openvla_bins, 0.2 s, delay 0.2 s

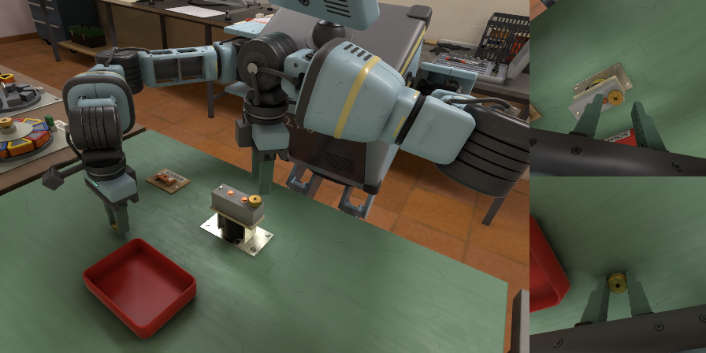R -290 92 675, -6 83 55, -74 -41 54, 24. L -6 5 604, -6 82 57, 26 57 -78, 40. Base. Camera 502, 6 -82 -57

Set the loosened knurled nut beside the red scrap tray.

128 130 129 130 128 128 42 126 131 131 126 149 143 92 128 128 128
